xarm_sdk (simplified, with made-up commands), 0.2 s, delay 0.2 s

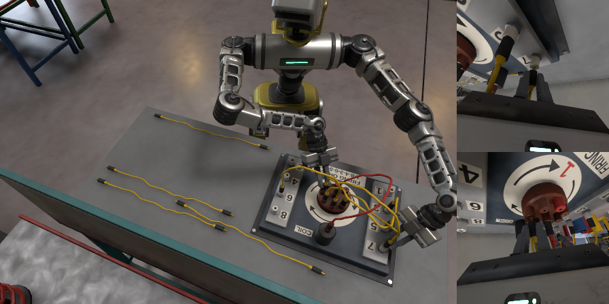R 454 101 140, 62 24 -75, -36 93 1, 15. L 646 280 127, 23 -50 -83, 90 44 -2, 15. Base. Camera 985 -141 1033, -59 -9 -80, -7 100 -5
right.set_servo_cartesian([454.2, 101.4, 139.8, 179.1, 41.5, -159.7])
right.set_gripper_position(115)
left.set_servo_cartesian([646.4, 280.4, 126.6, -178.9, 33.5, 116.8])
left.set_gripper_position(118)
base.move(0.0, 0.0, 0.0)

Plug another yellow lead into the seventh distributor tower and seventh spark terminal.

right.set_servo_cartesian([454.2, 101.4, 124.4, 179.3, 41.1, -159.6])
right.set_gripper_position(0)
left.set_servo_cartesian([646.5, 280.3, 110.2, -178.9, 33.2, 116.8])
left.set_gripper_position(0)
base.move(-0.1, 0.0, 0.0)
